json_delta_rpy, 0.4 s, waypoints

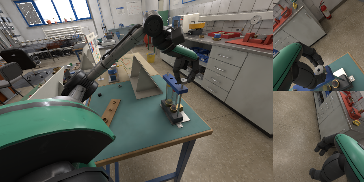R 521 -302 339, -1 0 -100, 87 50 -1, 41, tips 15 19 124, 24 75 125, 6 74 125, -10 40 66, -21 39 59. L 468 222 244, 3 -3 -100, -87 49 -4, 19, tips 15 -30 124, 23 -62 124, 6 -66 125, -10 -42 56, -22 -42 51. Base. Head 49 29. Camera 127 68 449, 49 66 -57, 75 -66 -11

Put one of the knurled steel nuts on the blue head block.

{"right": {"grip": 0.43, "thumb": {"thumb_x": 0.1, "thumb_y": 0.1, "thumb_z": 0.0}, "index": {"index_x": 0.0, "index_y": 0.7, "index_z": 0.5}, "middle": {"middle_x": 0.0, "middle_y": 0.1, "middle_z": 0.0}, "ring": {"ring_x": 0.0, "ring_y": 0.0, "ring_z": -0.8}, "little": {"little_x": 0.4, "little_y": -0.8, "little_z": -0.5}}, "left": {"position": {"x": 0.3, "y": 0.4, "z": -6.8}, "grip": 0.04, "thumb": {"thumb_x": -0.5, "thumb_y": -11.6, "thumb_z": -3.2}, "index": {"index_x": -0.4, "index_y": 2.2, "index_z": -0.6}, "middle": {"middle_x": -0.3, "middle_y": 9.8, "middle_z": -3.7}, "ring": {"ring_x": -0.6, "ring_y": 1.1, "ring_z": 0.9}, "little": {"little_x": 0.5, "little_y": 0.5, "little_z": 0.6}}, "base": {"forward": -0.2, "left": 0.2, "turn_left": 0.0}}
